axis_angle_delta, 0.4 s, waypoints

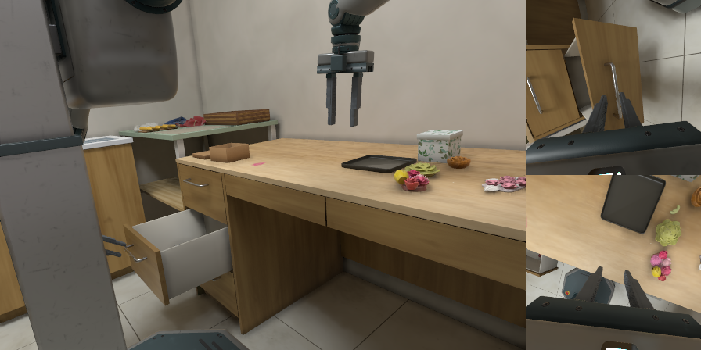R 527 -181 893, 1 8 -100, 17 -98 -8, 50. L 104 520 471, 82 -4 -58, -58 2 -82, 29. Base. Camera -164 -670 962, 62 75 -23, 75 -65 -9

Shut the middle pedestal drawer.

right position: 0.0 0.0 0.0
left position: 3.8 -0.1 -3.8; rotation: 0.79 -0.18 0.58 0.6
base: 0.0 0.0 0.0
